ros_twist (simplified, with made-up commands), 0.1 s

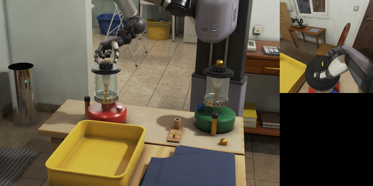R 533 -271 259, 70 23 -67, 31 -95 0, 41, tips 12 3 104, 12 75 105, 5 37 60, -8 34 54. Base. Camera 1799 522 720, -83 -42 -37, -46 89 2

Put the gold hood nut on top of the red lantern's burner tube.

twist: {linear: {x: 0.060, y: 0.120, z: 0.060}, angular: {x: 0.01, y: 0.00, z: 0.60}}
gripper: {position: 0.041}
thumb: {thumb_x: 0.000, thumb_y: 0.000, thumb_z: 0.000}
index: {index_x: 0.000, index_y: 0.000, index_z: 0.000}
middle: {middle_x: 0.000, middle_y: 0.000, middle_z: 0.000}
ring: {ring_x: 0.000, ring_y: 0.000, ring_z: 0.000}
cmd_vel: {linear: {x: 0.000, y: 0.000}, angular: {z: 0.00}}
